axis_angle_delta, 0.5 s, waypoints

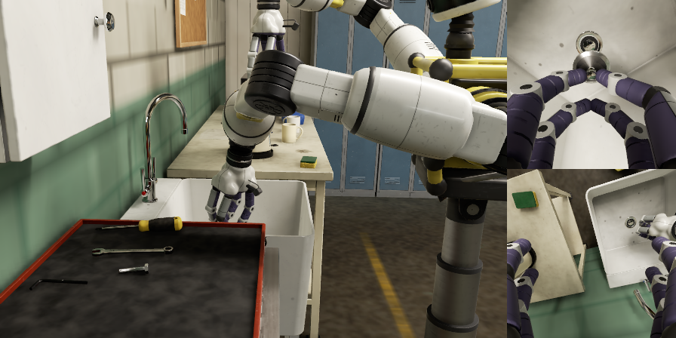R 654 -401 1264, 0 0 -100, 12 99 0, 202, tips 29 -117 235, 29 116 235, -29 116 235, -29 -116 235. L 742 -97 783, 21 -14 -97, 55 84 0, 13, tips 29 19 234, 29 -20 234, -29 -10 233, -29 9 233. Camera 370 1447 1414, 17 -95 -26, -98 -18 1

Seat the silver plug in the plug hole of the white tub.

right position: 0.0 0.0 0.0; rotation: 0.97 -0.25 0.01 0.1
left position: 1.4 -2.0 -14.0; rotation: -0.52 -0.85 0.03 0.8; gripper: 0.0; thumb: 0.0 -2.6 -1.2; index: 0.0 3.8 -1.8; middle: 0.0 3.6 -2.0; ring: 0.0 -3.6 -2.1
